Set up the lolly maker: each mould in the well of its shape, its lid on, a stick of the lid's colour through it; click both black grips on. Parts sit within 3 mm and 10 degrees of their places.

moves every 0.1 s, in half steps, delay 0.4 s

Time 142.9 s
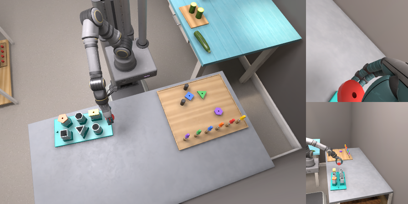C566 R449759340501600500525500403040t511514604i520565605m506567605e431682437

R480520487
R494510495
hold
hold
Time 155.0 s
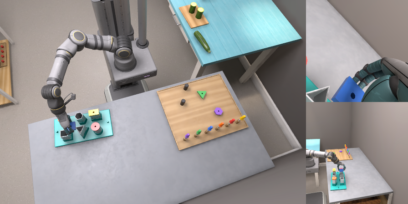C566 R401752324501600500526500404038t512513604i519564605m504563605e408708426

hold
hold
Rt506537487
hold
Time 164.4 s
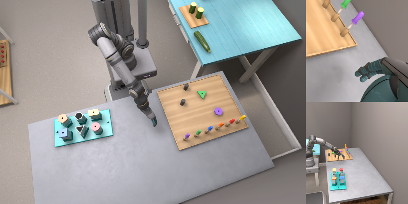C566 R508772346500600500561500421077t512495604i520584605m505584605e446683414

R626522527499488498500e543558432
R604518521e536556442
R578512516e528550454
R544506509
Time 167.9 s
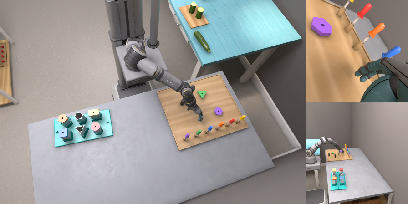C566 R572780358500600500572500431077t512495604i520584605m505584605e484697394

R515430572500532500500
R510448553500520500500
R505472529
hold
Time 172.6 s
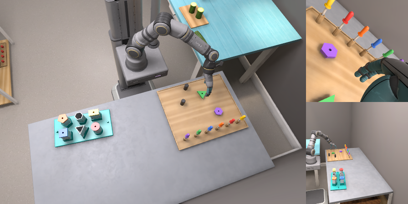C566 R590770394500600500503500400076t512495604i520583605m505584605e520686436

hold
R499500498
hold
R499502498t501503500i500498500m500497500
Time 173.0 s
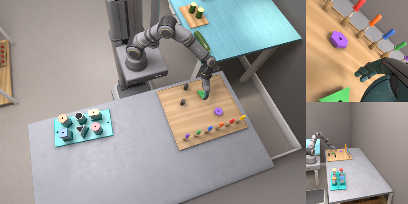C566 R590780394500600500503500400076t512495604i520583605m505584605e523689436

R499510498t501509500i500492500m500492500
R499520498t500512500i500488500m500488500
R499526498t500512500i500489500m500488500
R499528498t500512500i500489500m500488500
R497524500t500512500i500489500m500488500
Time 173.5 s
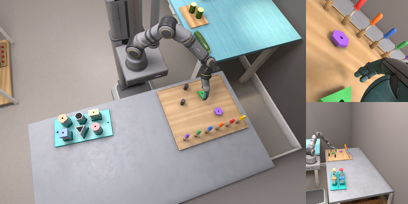C566 R590781394500600500503500400073t513497604i520582605m505582605e523689436

R499518498t500504500i500489500m500489500
R499512498t501512498i499496499m500496498
Rt502527494i498491498m500491497
Rt504538487i498487496m500487495
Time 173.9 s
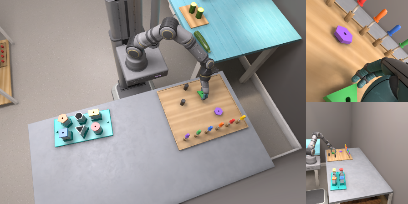C566 R590786394500600500503500400044t513511605i520567606m505567605e525691436

Rt504536488i498485496
Rt504537486i497480495m500482494
Rt503536487m500481494
hold
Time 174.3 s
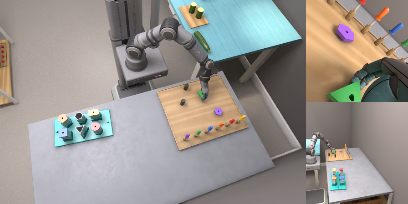C566 R590787394500600500503500400038t513514604i521564605m505564605e526692436

R496502498
R496488498
R492472496
R473448488
R447432480
R417434468500498500500
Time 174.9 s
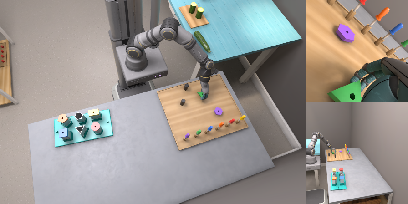C566 R590787394500600500503500400035t513516604i521563605m503563605e526691436

R397446461
R383460456500496500500
R379470454500496500500
R378478455500496500500
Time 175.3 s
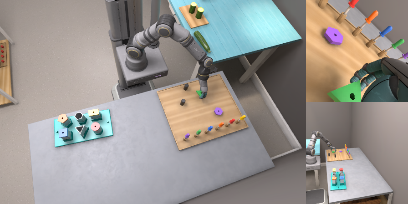C566 R584778392500600500503500400035t513516604i521564605m503563605e521687436

R376484454501496502500
R376486454501496502500
R376488454500496500500
R376488454500496500500
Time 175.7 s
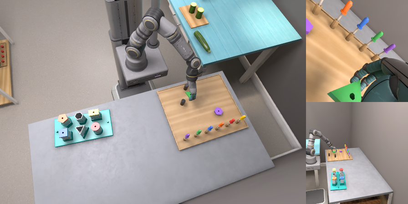C566 R564771384501600500506500400035t513516604i521564605m503563605e505678437

R376488454500496500500
R376488454
R378490452498496501500
R378490452500496503500
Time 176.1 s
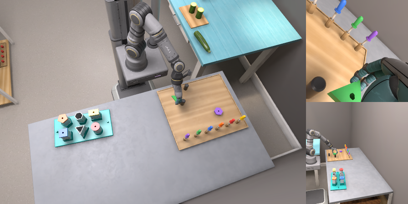C566 R543769376501600500509500400035t513516604i521563605m503563605e490674439

R378490452501496502500
R376488454500496500500
R376488454500496500500e451508505
R375488452498494501500e442512497
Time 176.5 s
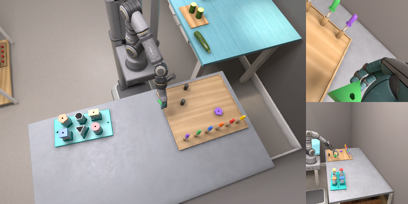C566 R518767366501600500511500401035t513516604i521563605m503563605e476673444

R377488451e434516490
R374488450500496503500
R375490452500496503500
R374490453501496502500
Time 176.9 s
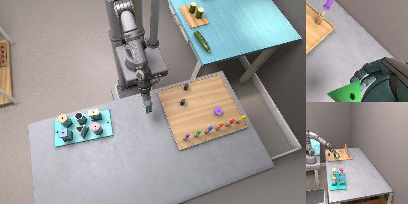C566 R497765358501600500514500401035t513516604i521563605m503563605e468674445

R374492453501496502500
R374492453501496502500
R376492454498496501500
R378490452498496501500i496480494m502482494
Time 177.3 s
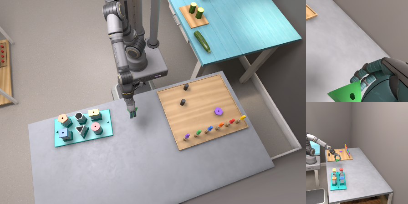C566 R475762350501600500517499401035t513516604i521563605m503563605e454679443

R378490452498496501500e428566482
R376490454501496502500
R378490455501496502500
R378492455
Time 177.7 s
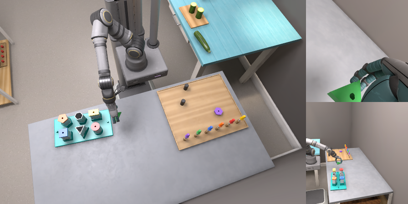C566 R453761341501600500520499402035t513516604i521564605m503563605e439689441

R379494454498496501500
R382502454
R393512459
R421522470
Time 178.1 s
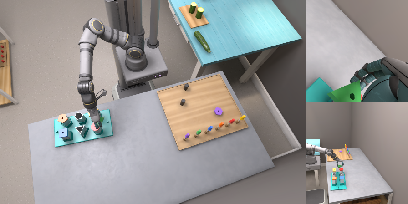C566 R432759333501600500522500403035t513516604i521563605m504563605e428701435

R453528481
R478520491
R492510496
hold
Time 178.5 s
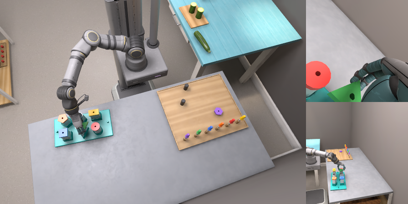C566 R414760327501600500524499403035t513516604i521563605m504563605e425710428

hold
hold
hold
hold
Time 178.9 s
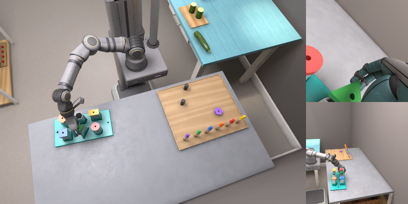C566 R410763325501600499524499403035t513516604i521563605m504563605e424714425

R504498499
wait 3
R501504504501502502500
R502510509
R500514507
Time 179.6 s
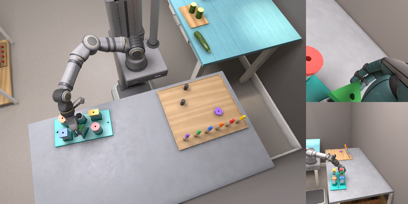C566 R410763325500600499523499403035t513516604i521563605m504563605e424714425

R502516503
R502518499
R502518499
R502518499
R502518499
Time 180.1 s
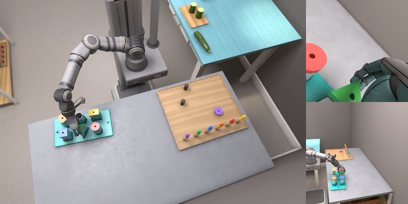C566 R410765326500600500523500403035t513516604i521563605m504563605e424714426

R502516499
hold
R502510499
R502506499
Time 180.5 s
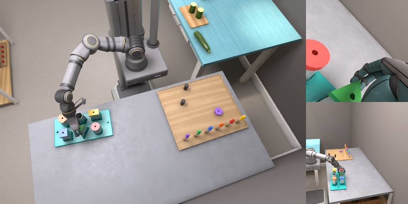C566 R410767326500600499522499403035t512516604i521563605m504563605e423714426

hold
R502506499
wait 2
Re503494498
Rt503536486i496479494m502482494e512478493
Re523462487
Re528456484
Re531458481
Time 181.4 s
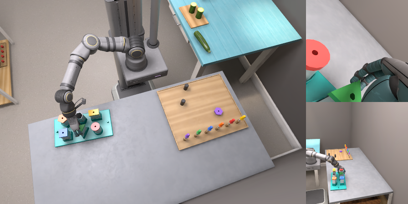C566 R410767326500600500522500403035t512516604i521563605m504563605e423714426

Rt502527492i496485496m501487496e529464483
R502504499t500508499i499496500m501496500
R502502499t500499500i500501500m500501500
Rt500499500i500501500m500501500
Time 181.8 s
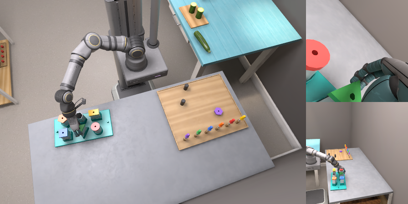C566 R410767326500600500522500403035t512515604i521563605m505564605e427709424

R500498500t500499500i500502500m500502500
R502484499t500498500i499502500m501502500
R507466502t500493500i499506500m501506500
R527448509t500489500i499513500m501513500
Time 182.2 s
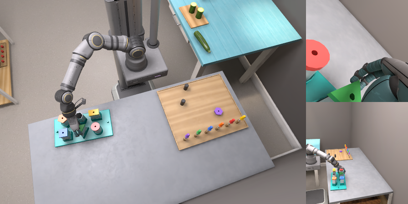C566 R410767326500600500522500403039t512513604i522565605m504565605e430704422

R551440521500498500500t501487500i499517500m501518500
R584450534500496500500t501487500i499512500
R607466544500492500500m500506500
R620484552502488499500t500496500m500501500
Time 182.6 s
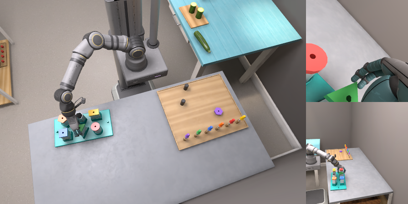C566 R411764326500600500523500403048t512509604i521570605m505569605e431703422

R626496552502486499500
R627506554502484499500
R627510554502484499500
R626512552502484499500
